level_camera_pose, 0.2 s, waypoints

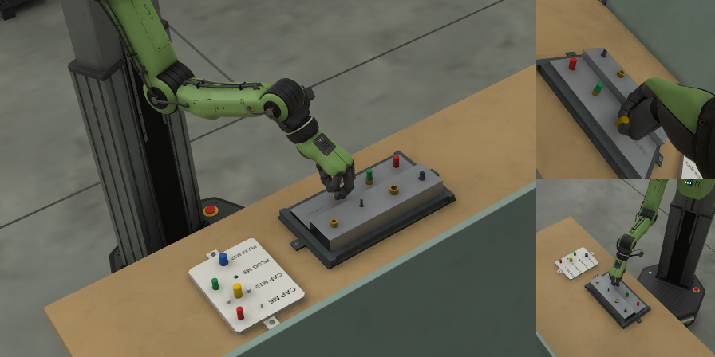R 34 1217 1341, 0 100 0, 81 0 -59, 7, tips 14 35 124, 24 58 125, 5 56 125, -10 43 56. Base. Camera 1271, -6 66 75, 100 8 0
R508804585500600500581500441007t500500500i500500500m500500500r500500500 B500500500

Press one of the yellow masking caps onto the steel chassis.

R508804585500600500581500441000t500504499i499497499m500498499r500499501
